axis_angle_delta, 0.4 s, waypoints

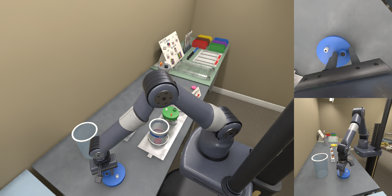R 448 353 879, 0 0 -100, 62 78 1, 38. Base. Camera 114 561 1636, 39 -67 -63, -86 -52 2

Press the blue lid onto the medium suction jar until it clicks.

rotation: 0.66 0.22 -0.72 0.1; gripper: 1.4
base: 0.0 0.0 0.0
